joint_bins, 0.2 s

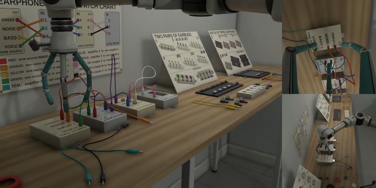R joints 105 29 -97 73 97 -89 84, 736 -193 92, 0 -1 -100, 76 -65 0, 99, tips 0 -56 200, 49 28 200, -48 28 199. Torso joints 258. Base. Camera 67 282 318, 62 -75 -25, -77 -64 0

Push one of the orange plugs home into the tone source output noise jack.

131 127 126 127 131 128 127 145 128 128 128 128 128 128 128 128 128 128 128 128 128
